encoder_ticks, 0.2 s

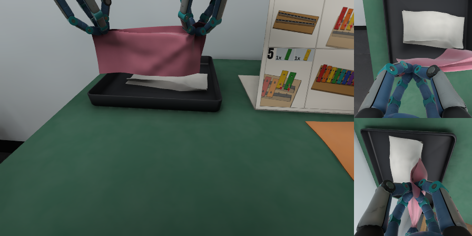R joints 78 25 -59 93 62 -89 -59, 510 -7 166, 35 15 -93, -70 70 -15, 4, tips 0 -8 120, 8 0 120, 0 10 120, -8 0 119. L joints 69 56 -56 108 -107 80 17, 511 186 165, 33 -18 -93, 61 -71 36, 2, tips 0 6 123, 9 0 121, 0 -9 121, -6 0 122. Torso joints 443. Base. Head 4 40. Camera 162 6 226, 76 5 -64, 7 -100 0
2939,2338,1377,3102,2756,1036,1373,4,0,-8,120,8,0,120,0,10,120,-8,0,119,2831,2682,1414,3282,833,2961,2244,2,0,6,123,9,0,121,0,-9,121,-6,0,122,443,0,0,2048,2094,2503

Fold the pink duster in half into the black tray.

2945,2337,1366,3056,2718,1075,1336,0,0,4,112,-13,0,105,0,-11,106,11,0,106,2837,2660,1402,3233,789,2924,2220,0,0,-13,109,-15,0,104,0,14,105,20,0,102,443,0,0,2048,2093,2505
